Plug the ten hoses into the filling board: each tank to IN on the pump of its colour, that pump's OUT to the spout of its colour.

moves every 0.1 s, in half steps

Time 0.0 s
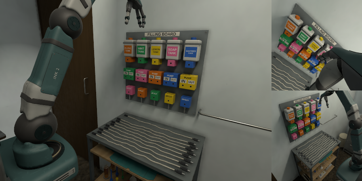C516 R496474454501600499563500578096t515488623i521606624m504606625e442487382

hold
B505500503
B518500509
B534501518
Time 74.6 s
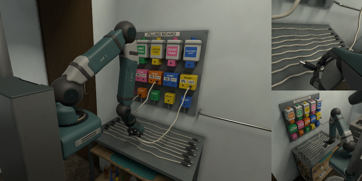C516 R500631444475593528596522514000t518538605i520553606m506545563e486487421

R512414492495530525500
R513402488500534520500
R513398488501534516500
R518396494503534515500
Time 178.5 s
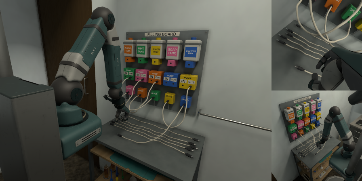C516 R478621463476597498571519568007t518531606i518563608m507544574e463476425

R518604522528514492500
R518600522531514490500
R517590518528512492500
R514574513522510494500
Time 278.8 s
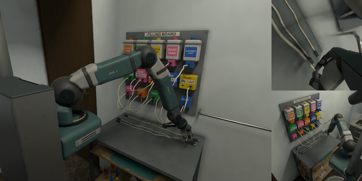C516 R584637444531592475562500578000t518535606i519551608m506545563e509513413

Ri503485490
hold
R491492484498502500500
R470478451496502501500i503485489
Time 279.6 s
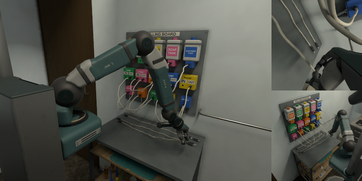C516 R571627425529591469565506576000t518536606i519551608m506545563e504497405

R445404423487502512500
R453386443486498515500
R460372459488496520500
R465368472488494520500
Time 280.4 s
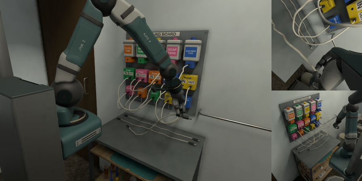C516 R554578410514589456555529578000t518536606i519551608m506545563e467465390

R482362525498484491500
R488366538499482484500
R490368545503480478500
R491368549503480476500
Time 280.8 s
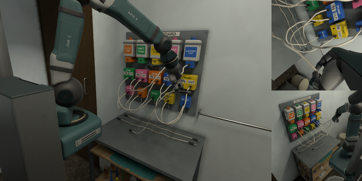C516 R551550417530586459548524585000t518536606i519551608m506545563e449460386

R491370549503482476500
R489372549505482477500
R489372551505482475500
R486376554505480475500
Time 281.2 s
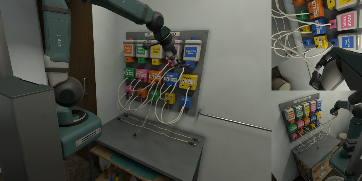C516 R550522427550580467539514591000t518536606i519551608m506545563e436459382

R470400565503476476500
R444446580500468480500
R423496590499464485500
R413538590498464491500
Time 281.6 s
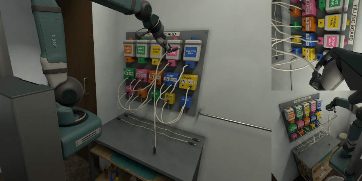C516 R543508440565572478524508597000t518536606i519551608m506545563e429459377

R408560586495464495500
R402568583492462498500
R395560580489462504500
R385550578484462509500
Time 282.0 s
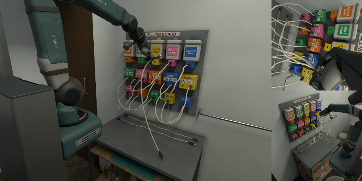C516 R522521459572569494495514599000t518536606i519551608m506545563e428460373

R380540572479460512500
R375532569477460513500
R371526566472460514500
R372524564470460514500
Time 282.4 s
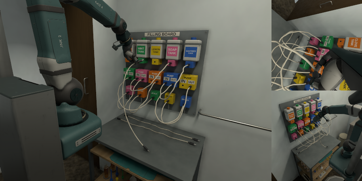C516 R501527472567574501470526592000t518536606i519551608m506545563e432459373

R372524564471458512500
R369524566471458510500
R370524564470460508500
R367524565468460507500
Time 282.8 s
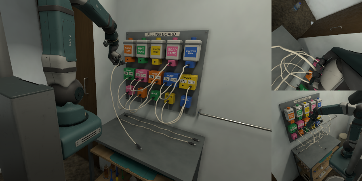C516 R473532486561579504441542569000t518536606i519551608m506545563e437459383

R370528570468460505500
R378530580471464504500
R410534593473472500500
R459540612480484500500
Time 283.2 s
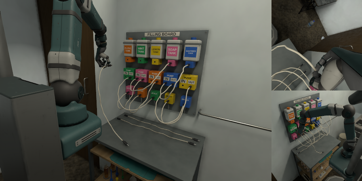C516 R451537502558581502426552542000t518536606i519551608m506545563e438462405

R510548623488496499500
R548554619494504501500
R570562601496508499500
R581574581500512500500
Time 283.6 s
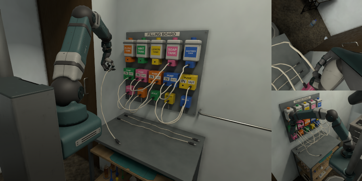C516 R458548526558581496426555538000t518536606i519551608m506545563e442476433

R582580558502514500500
R572572538502512500500
R551552521
R525526507500504500500
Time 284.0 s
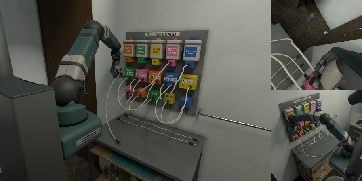C516 R472562535558581491429555543000t518536606i519551608m506545563e448487444

R508508502t501515491i503486490
R502502498502500500500t501511494i502489493m500501499
Rt500508496i501492495
hold
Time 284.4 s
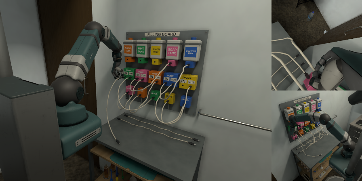C516 R473563535558581491429555544000t519536607i521551608m506546562e448487444

R500498500500500500500i500492495
hold
hold
hold
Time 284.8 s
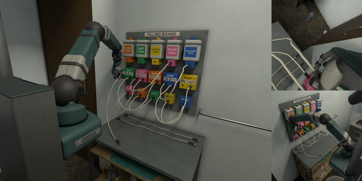C516 R473563535558581491429555544000t519535607i521551608m506546562e448487444

Rm500499501
hold
hold
hold
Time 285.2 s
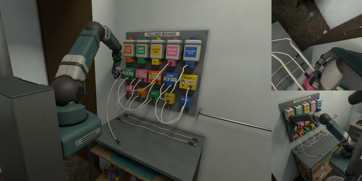C516 R473563535558581491429555544000t518535607i521551608m506545563e448487444

R501500504506502499500
R503500507515506499500
R505498507
R505498507
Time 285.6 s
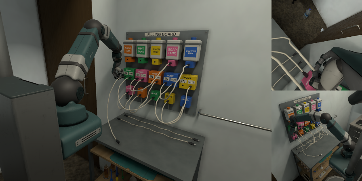C516 R473563536558581495431553550000t518535607i521551608m506545563e448485442

R504500509
R504502509
R505500507
R507498508
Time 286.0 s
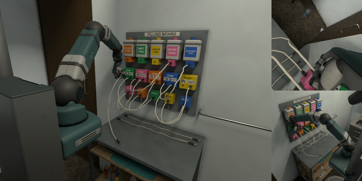C516 R474563538558581495431553550000t518535607i521551608m506545563e449487444

R505498507
hold
R502500500502502500500t500509495i500491494
R502500500t500511494i501490493
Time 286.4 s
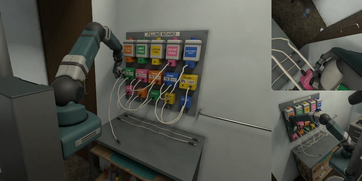C516 R475562539558581495431553550000t518535607i521551608m506545563e449487444

R502502500500500500500t500508496i500492495
Rt500510495i501491494
R500500502t501511494i502489493
Rt501513493i503488492
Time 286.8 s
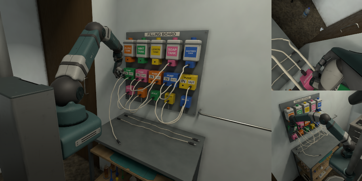C516 R475563539558581495431552550000t518536606i519551608m506545563e449487444

Rt501514492i503487491
Rt501516491i503485490
Ri503485489
hold
R502502502498498500500i503485489
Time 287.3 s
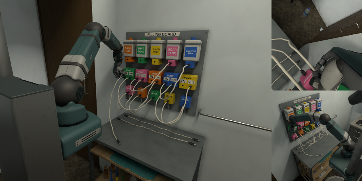C516 R475563539558581495431552550000t518536606i520551608m506545563e449487444

R503504503498494500500
R508504510
R514502521498498500500
R515500526
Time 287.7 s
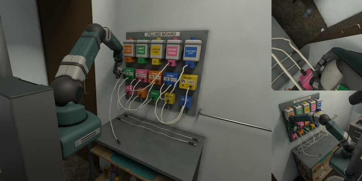C516 R476563540559581495430554548000t518536606i519551608m506545563e450490446

R515502524500502500500
R517502524
R519504527
R515504526
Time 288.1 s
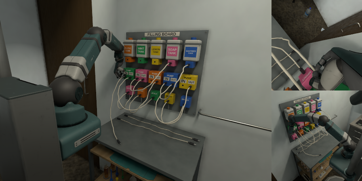C516 R477563541559581495431554548000t519535606i520551607m506545563e450493448

R513500525
R513500527
R513498525
R512498521
